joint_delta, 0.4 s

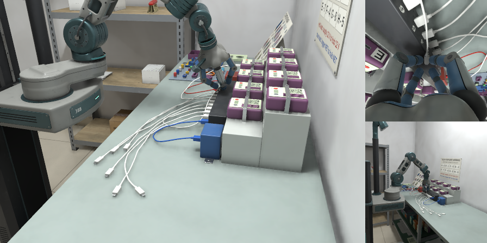R joints -63 58 25 109 -21 28 -94, 567 298 901, 25 35 -91, -41 88 23, 26, tips 0 -22 157, 22 0 157, 0 22 157, -22 0 157. Torso joints 571. Base. Camera 743 -795 1276, -26 86 -44, 96 28 -1

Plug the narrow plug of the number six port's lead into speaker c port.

R500500500500500500500487t500507500i493500500m500493500r507500500
